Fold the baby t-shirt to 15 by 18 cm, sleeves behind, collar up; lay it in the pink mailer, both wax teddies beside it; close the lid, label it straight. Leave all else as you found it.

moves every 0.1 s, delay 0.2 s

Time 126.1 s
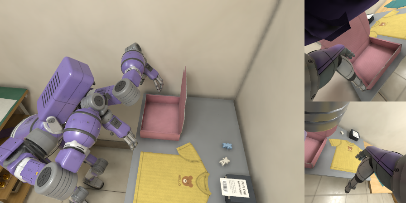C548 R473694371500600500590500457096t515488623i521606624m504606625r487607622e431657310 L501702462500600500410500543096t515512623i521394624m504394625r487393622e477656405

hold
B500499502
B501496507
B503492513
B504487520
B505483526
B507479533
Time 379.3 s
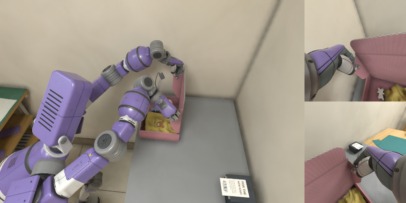C548 R533689403549582529546504411000t517542622i521556625m503552623r488550620e466668347 L538688467510599489416502446000t522453621i519438626m505449620r488445621e450683463

Rt502525487i499482492m501494497r500499500 Lt495484492i501525490
R499501506t500509497i500494498m501498499 L501501494499503500500t496494498i501508498
R499501504500496500500t500499500i499500500m500501500r500501500 L501501496500502499500t500501500i501499500m500499500r500499500
R500501502500496500500t499499500i499501500r500502500e502496493 L501501498500500499500t500501500i501499500m500498500r500498500
R500502500499496500500t499500500i499499500r500501500 L500501499500499499500t499500500i501501500m500499500r500499500
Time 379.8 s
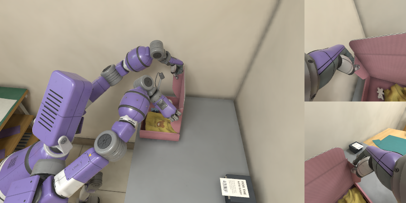C548 R533689403549582529547504412000t518542623i523557625m504553624r488549620e466668347 L538688467510599489415502447000t522453622i517437626m505449620r488445621e450683463

R499501499499495500500t499499500i500498499m500499499r500501500 L500500500501499499500t499501500i501501500m500499500r500499500
R499501500498494500500t500497500i499501499m500502499r500504500 L500500500502499499500t499504500i501499500m500497501r500497500
R499500500498493499500t499490501i499507499m500509500r500510501 L500499499502498498500t497514501i502495499m500489502r500491500
R498500500498494499500t499494501i500503499m501505500r500508501 L499499499502498498500t496511502i502499499m500490503r500495500
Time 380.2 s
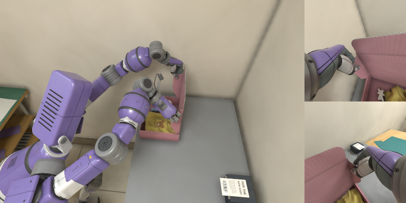C548 R533689402548582531551502414002t517541623i521559626m503556624r488551620e468667343 L538688468512599490417504444000t522454622i518434626m505447621r488443621e449683463

R497500499498494499500t498490501i500507499m501510500r500509501 L499498499503498498500t496514502i502495499m500484504r500492500
R497500499497494499500t499495501i500504500m501506501r499510501 L500497499503498498500t496509502i502498499m499487504
R497500499497494499500t499490501i500510500m501512501r499514501 L500496499503498498500t497510501i502495499m499491502r500493500
R497500500498495500500i500506500m500505500r500512500 L499496500502498498500i502497499m500499500
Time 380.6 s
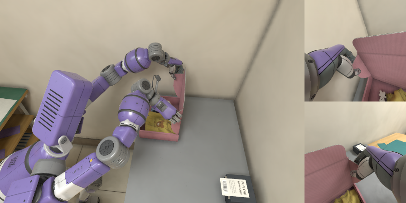C548 R532689402546583532559498419020t516532624i521567625m504565624r488562621e470666339 L538688468515599495419509442023t518468623i520428626m505433624r488435621e448684464

R498500500499497500500i500502500m500501500r500504500
Ri500497501r500498500 L500499500501499500500
L500500500i499502501m500502500
Lt500501500i499503501
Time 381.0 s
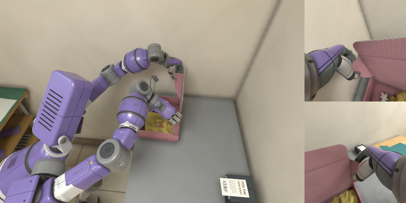C548 R531689402545583532563496423034t515524625i521573625m504572625r488574621e471666336 L537687468517599497421512440035t515476624i522424624m504428625r488430621e448684465

Ri500499500m500498500r500499500 Li499501501m500501500r500499500
R500500499500499500500m500499500 L500498500501502500500i499501500r499500500
R500500499499498500500 L500495500502503500500i499504500r500499500
R499500498499497500500 L500494500503503500500t500501500i500503500
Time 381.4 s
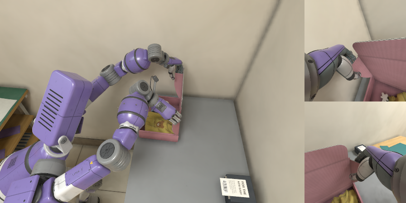C548 R531689402545583533563496423032t515523625i521570626m504571625r487572622e471666336 L537687468516599498421512440034t515476624i521426626m504429626r488429621e448684464

R499500498500497500500 L500494500503503500500i500503500
R500500498500497500500 L501494499503504500500
R500500498499497499500 L501494499503504500500m500499500
R499500498499497499500 L500494500504503500500i500502500
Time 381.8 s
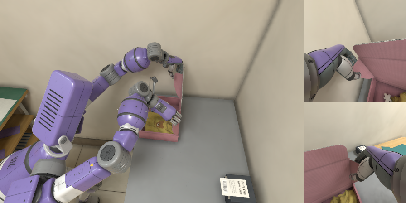C548 R531689401544583534566495425032t515523625i521570626m504570625r487571622e471665334 L538684468516599501418514444034t515477624i521428626m504429626r488428622e448683464

R499500498500497500500 L500494500504503499500
R500500498500497500500 L500494499503503499500i500501500r500499500
R500501498499497500500 L500494500503504500500t500501500i500499500
R499501498499497500500 L501494500503504500500
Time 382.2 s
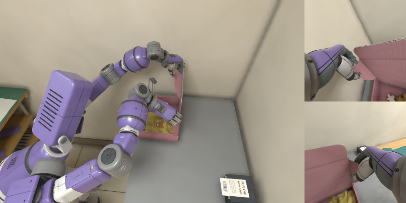C548 R531689400543583535570494429032t515523625i521570626m504570625r487571622e472665331 L538682468517598506416518450033t515477624i521429626m504428626r488428622e448682464

R499500498500497500500 L501495500503503500500
R500500498500497500500 L501495500504503500500
R500500498499497500500 L501494500504504500500
R499500499499497500500 L500494499503504500500m500499500
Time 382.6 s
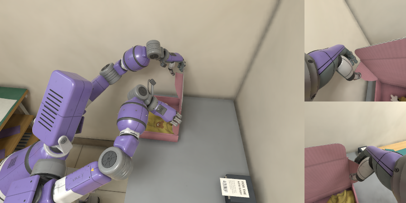C548 R530689400542583536573493432032t515523625i521570626m504570625r487571622e473665328 L538679468517598510413520455035t515478624i521428626m504428626r488427622e448681463

R499500498500497500500 L500494499503504500500
R500500498500497499500 L501494499504504500500
R500500498499496499500 L501495499504504499500
R500500498499496500500 L501495500504504499500
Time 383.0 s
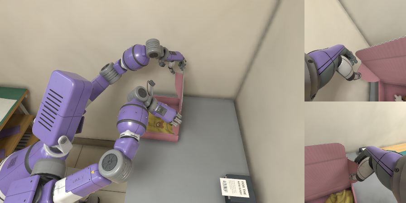C548 R530689399540584538576493435032t515523625i521570626m504570625r487571622e474665326 L538676468518597514410522461035t515478624i521428626m504428626r488427622e448680463

R499500498500497500500 L501495500504504500500t500501500i500499500
R499500499500497500500 L501494499503504500500
R499500499499498500500e499497496 L501495499503504499500e497496502
R500500498499498500500e499496496 L501495499503504498500
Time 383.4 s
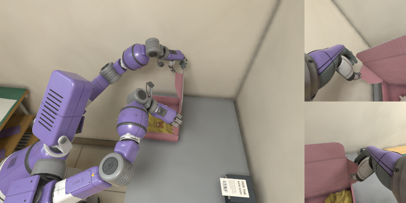C548 R530689398539584539579492439032t515523625i521570626m504570625r487571622e475666323 L539674468520596518408525468036t515478624i521428626m504427626r488427622e448679463

R499500498499498500500 L501494500503504498500
R499501498499498500500 L502495499503504498500
R499500499500498500500 L502495499503505498500
R500500499500498500500 L502495499503504498500
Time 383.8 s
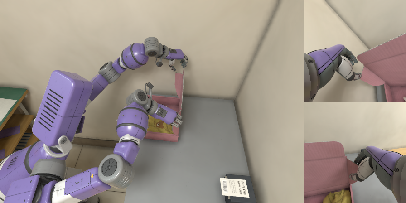C548 R529690397537584539581491442032t515523625i521570626m504570625r487571622e475665321 L540672468523595521407528475036t515479624i521427626m504427626r488427622e447678463

R500501498499498500500 L502495499503504498500
R500501498499498500500 L502495498502504499500
R499500498500498500500 L502496499502504499500
R499500499500497500500 L502495499503504498500r500499500
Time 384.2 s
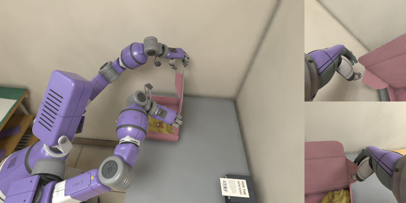C548 R529690397536584539583490445032t515523625i521570626m504570625r487571622e475665319 L541670467527593524407532482036t515479624i521427626m504427626r488427622e447678463

R500501499 L502495499503504498500
R500501499499498500500 L502496498503504498500
R499500499499497500500 L503496498503504498500
R499500498 L503496498503504498500
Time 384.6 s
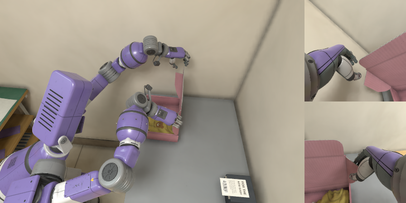C548 R529690396535584540584490447032t515523625i521570626m504570625r487571622e475665318 L542667467531592526407534489037t515479624i521427626m504427626r488427622e447678463

R500500498499498500500 L502495497503505498500
R500501499499497500500 L502496497504506498500
R500501499499496500500 L502497496505506498500
R500500499499497500500 L502498495505506497500
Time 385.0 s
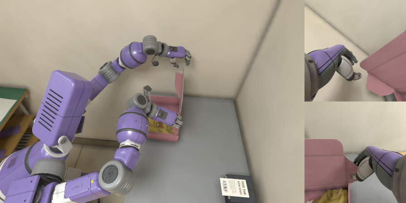C548 R529690396534585540586489451032t515523625i521570626m504570625r487571622e476665316 L543665466536589528407538498037t515479624i521427626m504427626r488427622e447678464

R500499499500498500500 L501498495503505497500
L500500496502502498500
R500500500500499500500 L500501495
L500502494501500499500
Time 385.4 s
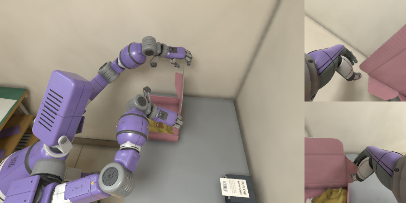C548 R529690395532585541588489454032t515523625i521570626m504570625r487571622e476666314 L544664464541586530409541507037t515479624i521427626m504427626r488427622e446679465

L499502494501500498500
L499502494
L500502494502500499500
L500502494502500499500
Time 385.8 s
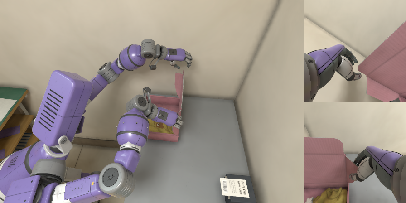C548 R529690395532585541589489455032t515523625i521570626m504570625r487571622e476666314 L543665461543584532410543508037t515479624i521427626m504427626r488427622e445680465

L500502494501500498500r500501500
L499502495
L499503495501500499500
R500500500500499500500 L500503495501499499500
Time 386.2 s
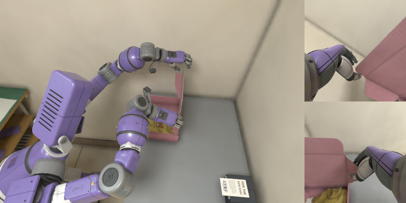C548 R529690395532585541589489455032t515523625i521570626m504570625r487571622e476666314 L544666459545583534411545509037t515479624i521427626m504427626r488427622e445682466

L500504495501499499500
L500504495501500499500
L499503495500500499500
L499503495500500498500
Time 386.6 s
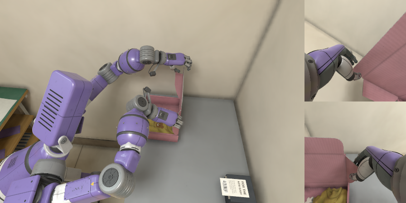C548 R529690395532585541589489456032t515523625i521570626m504570625r487571622e476666314 L543667457546582535412546508037t515479624i521427626m504427626r488427622e445683466

L500503495e497500502
L500503495501500499500
L499503496501500499500
L500505497500499499500
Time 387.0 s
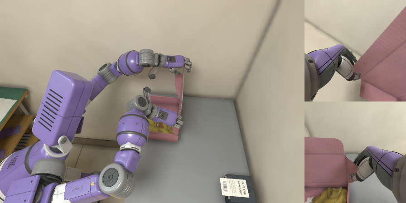C548 R529690395532585541589489456032t515523625i521570626m504570625r487571622e476666314 L543669455547580536413548509037t515479624i521427626m504427626r488427622e444683467

L500506498
L500506498500500499500
L500505498500500498500
hold
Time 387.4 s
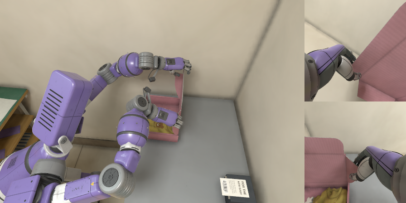C548 R529690395531585541589489456032t515523625i521570626m504570625r487571622e476666314 L543670453548580536413549508037t515479624i521427626m504427626r488427622e443684468

hold
hold
Lt500496500i500506500m500505500r500504500
Lm500506500r500505500
Lt500496501i500506500r500505500
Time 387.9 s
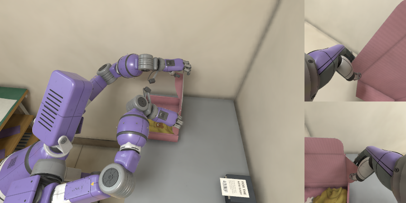C548 R529690395532585541589489456032t515523625i521570626m504570625r487571622e476666314 L543671453550579536414550508036t515479624i521427626m504428626r488428622e443685468

Lt500496500i500506499m500506499r500505500
Lt500496500i500506500m500506500r500505500
Lt500494500i500506500r500505500
Li500505500m500505500r500505500
